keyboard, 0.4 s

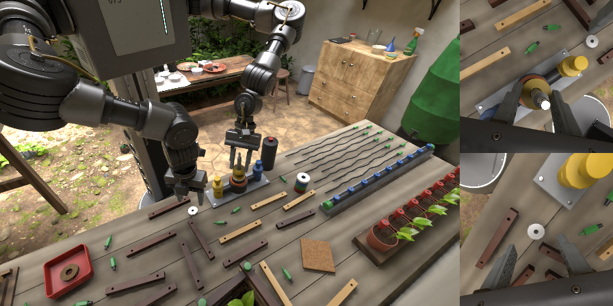R -123 551 396, 0 100 0, 98 0 -20, 58. L 32 512 502, -12 91 -40, -96 0 29, 40. Camera 627, 0 67 74, 100 0 0

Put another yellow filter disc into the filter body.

L> d1 f10 x6
